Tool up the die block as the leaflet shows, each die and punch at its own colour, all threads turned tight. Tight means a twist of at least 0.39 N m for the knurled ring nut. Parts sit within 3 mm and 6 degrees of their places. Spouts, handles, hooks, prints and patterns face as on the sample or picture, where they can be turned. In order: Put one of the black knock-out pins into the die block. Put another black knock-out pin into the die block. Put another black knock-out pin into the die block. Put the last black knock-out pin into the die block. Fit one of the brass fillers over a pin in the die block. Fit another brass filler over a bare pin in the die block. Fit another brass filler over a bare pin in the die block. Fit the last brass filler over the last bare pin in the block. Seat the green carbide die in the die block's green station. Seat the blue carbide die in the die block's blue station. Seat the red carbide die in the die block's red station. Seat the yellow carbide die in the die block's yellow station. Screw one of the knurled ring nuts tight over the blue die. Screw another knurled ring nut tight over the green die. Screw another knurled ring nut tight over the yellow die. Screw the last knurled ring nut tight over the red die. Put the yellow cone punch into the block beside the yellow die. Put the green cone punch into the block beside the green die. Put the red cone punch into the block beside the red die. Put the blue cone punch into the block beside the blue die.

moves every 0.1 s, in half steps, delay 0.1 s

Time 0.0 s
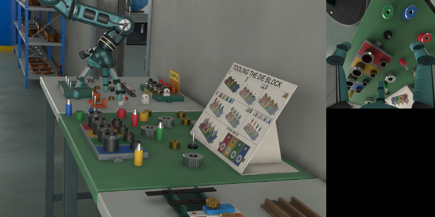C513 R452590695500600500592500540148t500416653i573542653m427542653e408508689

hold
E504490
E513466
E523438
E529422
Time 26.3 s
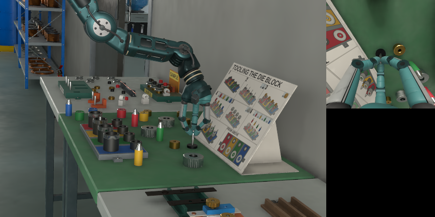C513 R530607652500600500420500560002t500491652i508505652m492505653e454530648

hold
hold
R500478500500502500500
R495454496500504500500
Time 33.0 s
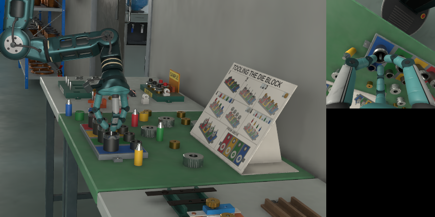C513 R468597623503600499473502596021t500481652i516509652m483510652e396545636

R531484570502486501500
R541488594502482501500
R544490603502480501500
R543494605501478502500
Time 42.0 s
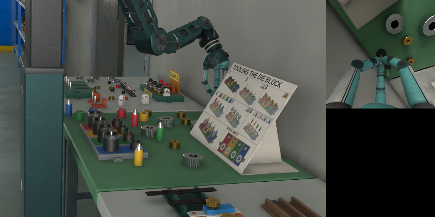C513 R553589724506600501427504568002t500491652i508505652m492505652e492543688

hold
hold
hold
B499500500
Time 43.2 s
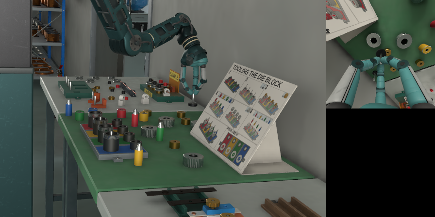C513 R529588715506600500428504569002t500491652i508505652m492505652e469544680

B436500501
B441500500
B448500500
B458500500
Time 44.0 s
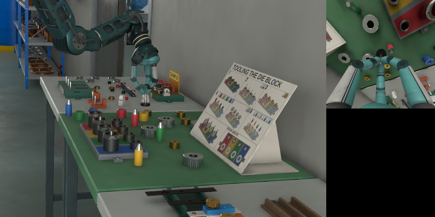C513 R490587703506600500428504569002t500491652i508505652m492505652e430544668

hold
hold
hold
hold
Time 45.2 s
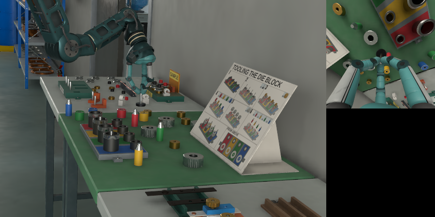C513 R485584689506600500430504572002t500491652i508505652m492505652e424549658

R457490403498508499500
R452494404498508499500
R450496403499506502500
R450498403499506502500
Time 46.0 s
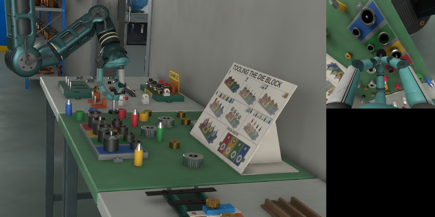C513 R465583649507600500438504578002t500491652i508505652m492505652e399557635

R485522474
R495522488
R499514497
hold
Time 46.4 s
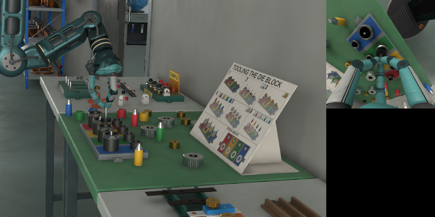C513 R461587641506600499439505579002t500491652i508505652m492505652e392556631

R500500500
hold
R500500500
R501502504
R500506506
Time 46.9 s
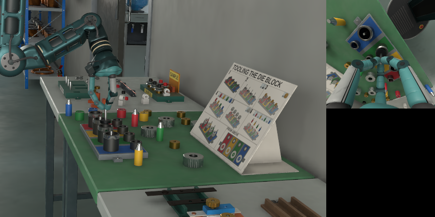C513 R461588641506600499439505579002t500491652i508505652m492505652e391556631

R500510506
R499510504
R500510500
R500512500
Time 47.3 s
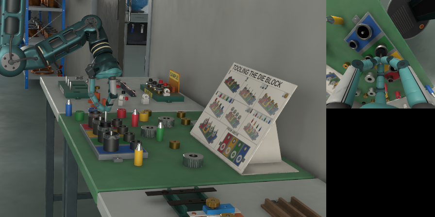C513 R461590642506600498439505579002t500491652i508505652m492505652e391556631

R500512500
R500512500
R500512500
R500510500
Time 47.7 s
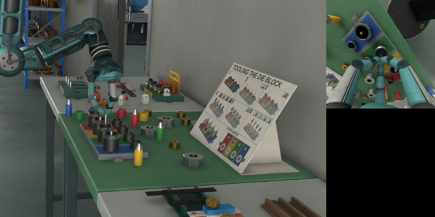C513 R461592642506600498439505579002t500491652i508505652m492505652e390556630

R500510500
R500512500
R500512500
R500510500
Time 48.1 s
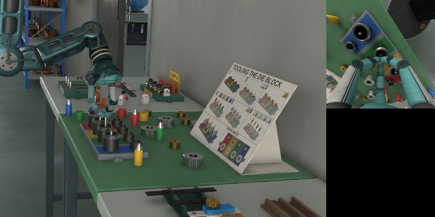C513 R461595642506600498439505579002t500491652i508505652m492505652e390556630

R500510500
R498512499
R500512500
R500512500
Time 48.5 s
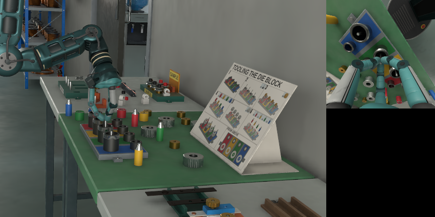C513 R461597642506600498439505579002t500491652i508505652m492505652e389556630

R500510500
R500510500
R500512500
hold
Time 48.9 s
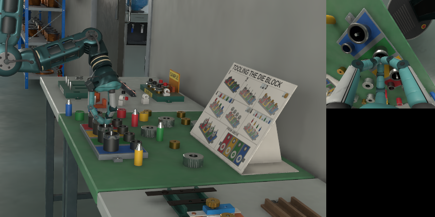C513 R461600642506600498439505579002t500491652i508505652m492505652e389556630

R500504500
hold
hold
Rt500513493i484490488m517489488
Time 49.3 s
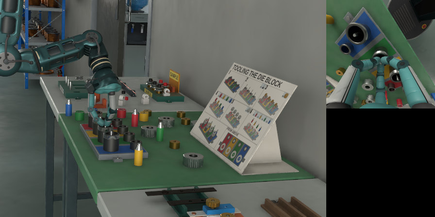C513 R461601642506600499439505579002t500491652i508505652m492505652e388556630

Rt500506497i492495495m508495495
R500498500t500499500i500500501m500500501
Ri501500500m499500500
Rt500499500i501501500m499501500
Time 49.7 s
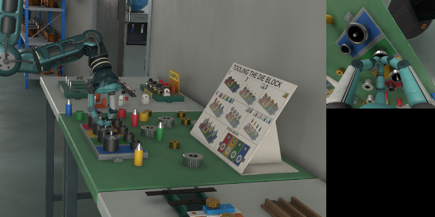C513 R461601642506600499439505579005t500490652i509505653m490506653e388556630

Rt500499499i501501499m499501499
Rt500497499i503501499m498501499
Rt500493500i506504500m494503500
Rt500493500
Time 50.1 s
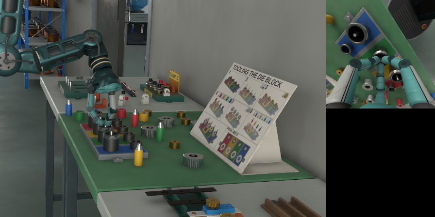C513 R461601642506600498439505579009t500487651i511506652m489507652e388556630

Rt500495501
hold
Ri502501501
R500498500i502501501
R499488502i503502501
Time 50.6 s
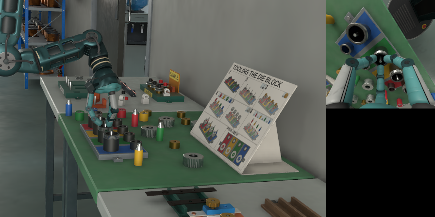C513 R461601642506600499439505579020t500481653i515509652m484509653e388556630

R501476504
R508470515500498500500i501500500
R515474532
R524482558501496503500
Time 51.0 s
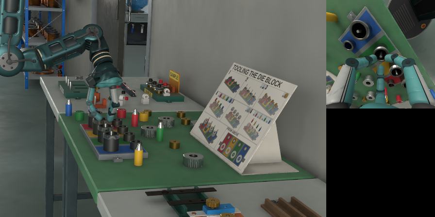C513 R462596645506600499439505579022t500481653i518510653m484509653e390556630

R534490586501492503500
R541494603501490504500
R542498609501492504500
R537500610501492503500
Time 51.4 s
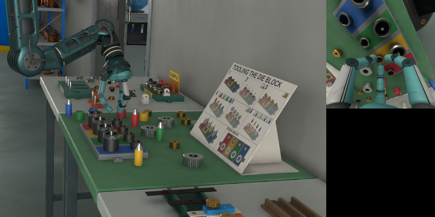C513 R470594663504600499434503575022t500481653i518510653m484509653e403557637

R535502609502492501500
R533502609502492501500
R531502610502492501500
R528502611500492500500
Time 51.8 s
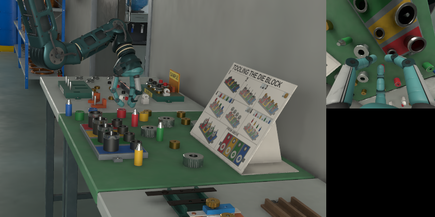C513 R477594686503600499430503572022t500481653i518510653m484509653e416553651

R524504612500490500500
R520508613503490499500
R516510612503490499500
R511510612503490497500
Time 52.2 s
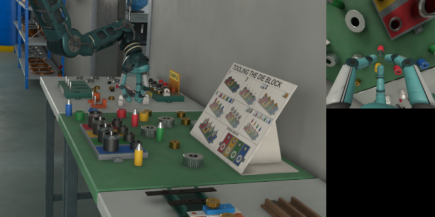C513 R482596710503600500426503567022t500481653i518510653m484509653e425546667

R509510612504490495500
R506510596504492495500
R503506572503494497500
R500504542503496499500
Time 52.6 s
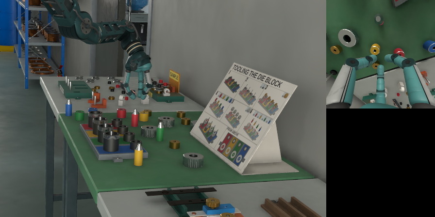C513 R483598731506600501422504562022t500481653i518510653m484509653e431533684

hold
hold
R501500498
hold
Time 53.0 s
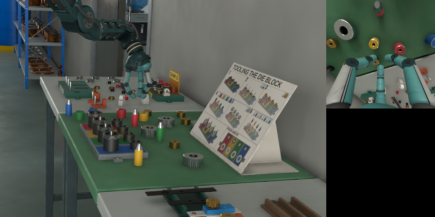C513 R483598735507600502421504561022t500481653i518510653m484509653e432529689

B501500500
B507500500
B518500500
B532500500
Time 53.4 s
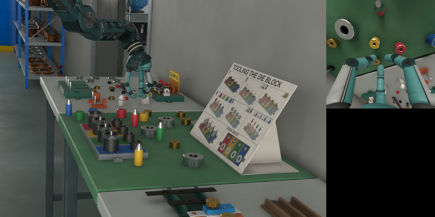C513 R485597735507600503421504561022t500481653i518510653m484509653e433529689

B543500501
B553500501
B560500501
B565500501
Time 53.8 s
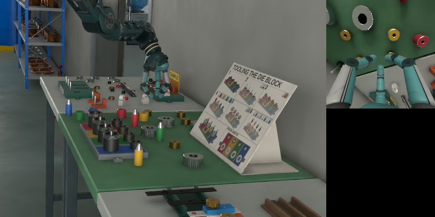C513 R503598741507600503421504561022t500481653i518510653m484509653e449529694

B566500501
B566500501
B564500500
B559500500
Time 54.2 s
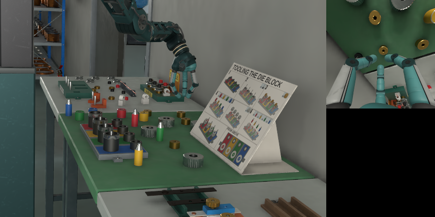C513 R529598750506600502421504561022t500481653i518510653m484509653e475529702

B551500500
B542500501
B530500501
B518500500
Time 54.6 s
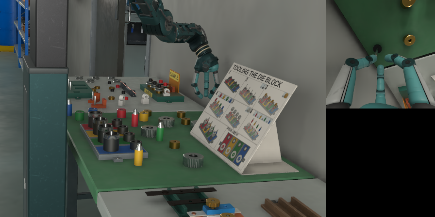C513 R549598756506600502421503561022t500481653i518510653m484509653e496529709

hold
hold
hold
hold
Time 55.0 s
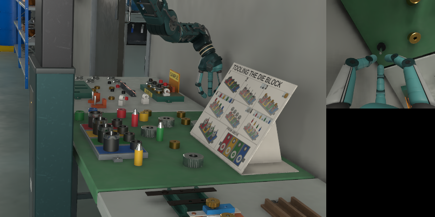C513 R551598757506600502421504561022t500481653i518510653m484509653e500529711

hold
hold
hold
hold
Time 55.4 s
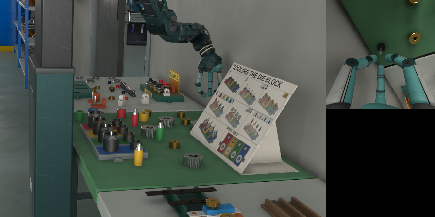C513 R552598757506600502421504561022t500481653i518510653m484509653e500529710

hold
R500508494
R501520490
R504534489
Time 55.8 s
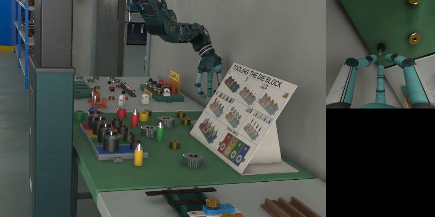C513 R551599756507600502421504561022t500481653i518510653m484509653e500529710

R502540492
R501532496
R498520499
R499510502
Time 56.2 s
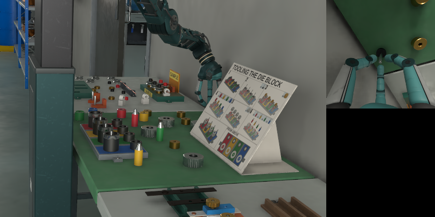C513 R552606755506600502421504561022t500481653i518510653m484509653e501528711

hold
R500500500
hold
Rt500503500i497498500m503498500
Rt500505500i495497500m505497500
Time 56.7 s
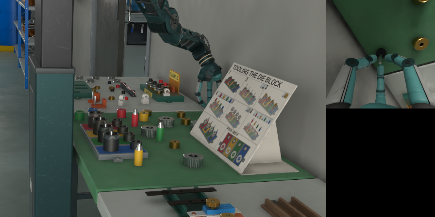C513 R552607755507600502421504561022t500481653i518510653m484509653e501527711

R500500500500502500500t500505500i495497500
Rt500505500i495497500m505497500
Rt500505500i495497500m505497500
Rt500505500i495497500m505497500
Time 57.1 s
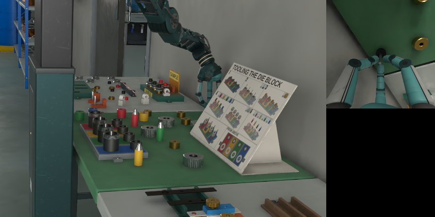C513 R552607755507600502421504561011t500486653i512507653m489507653e501527712

Rt500505500i495497500m505497500
Rt500503498i496498497m504498497
Rt500508495i489493492m511493492
Rt500514491i482490487m518490487
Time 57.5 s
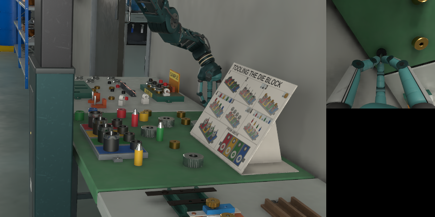C513 R552607755507600502421504561004t500490653i509505654m491505654e501527712

Rt500515492i481489487m519489487
hold
Rt500514492
hold
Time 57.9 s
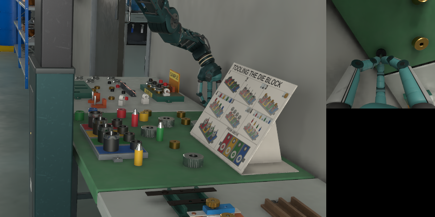C513 R552607755506600502421504561002t500491652i508505652m493504652e501527712

hold
R501476498500498500500
R497454495
R485446481500494500500
R471448466498490499500
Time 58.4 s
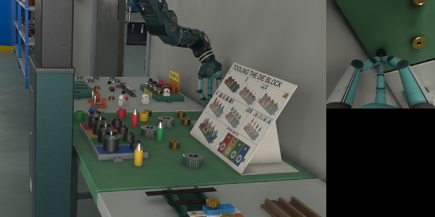C513 R552602755507600503421504561002t500491652i508505652m493504652e500530709

R460450454498486499500
R450450440498484499500
R438454424499482502500
R433464414499482502500
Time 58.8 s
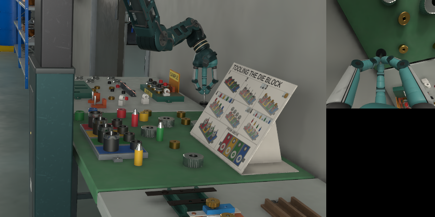C513 R544592745507600502415505553002t500491652i508505652m493504652e491542697

R431472411500482500500
R430476411498484499500
R434478416498484499500
R449484436499488502500
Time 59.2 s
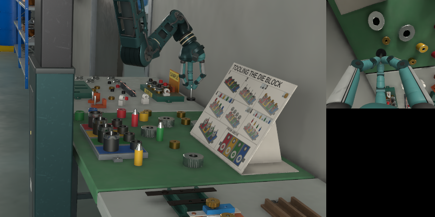C513 R529585727507600503409505542002t500491652i508505652m493504652e480553679

R467490458499492502500
R485496481
hold
hold
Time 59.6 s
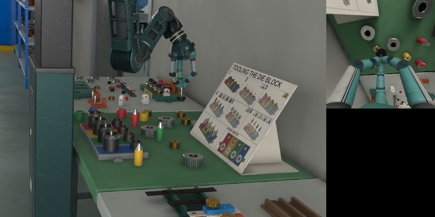C513 R521582717506600504407504536002t500491652i508505652m493504652e474555669

hold
B498500500
B491500500
B480500500
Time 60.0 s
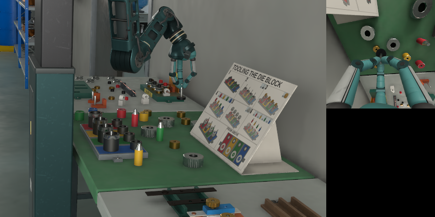C513 R521583717506600503407504536002t500491652i508505652m493504652e474555669

B466500500
B454500500
B445500500
B439500501
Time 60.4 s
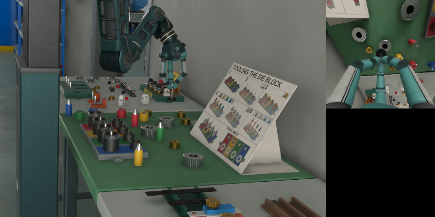C513 R510583714505600503407504536002t500491652i508505652m493504652e462555666

B435500501
B434500501
B437500500
B443500500
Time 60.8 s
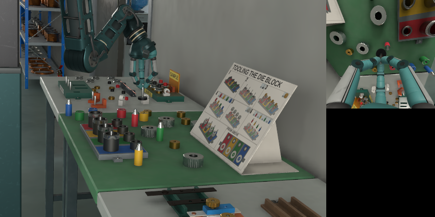C513 R484583706506600503407504536002t500491652i508505652m493504652e437555658

B451500500
B461500500
B473500500
B487500500
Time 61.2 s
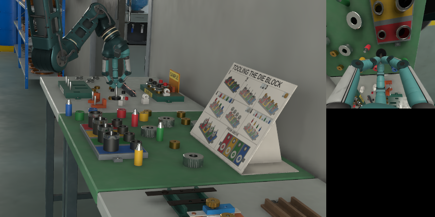C513 R463582699506600504407505536002t500491652i508505652m493504652e416555651

hold
hold
R490500480499496502500 B500500500
R468496454500492500500
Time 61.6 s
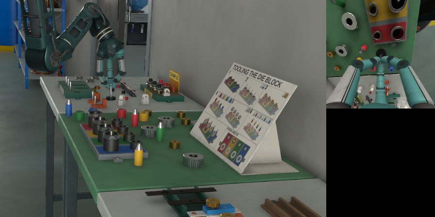C513 R461583698506600503407504536002t500491652i508505652m493504652e413555650

R450496434500490500500
R447498429500488500500
R464508447500490500500
R484518472
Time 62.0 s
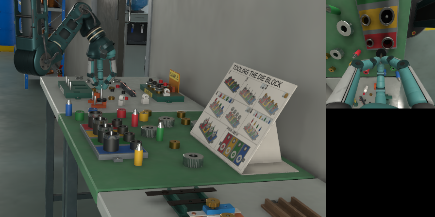C513 R452582686506600504405504530002t500491652i508505652m493504652e407557637

R495526490499498502500
R497528497
R498518499
hold
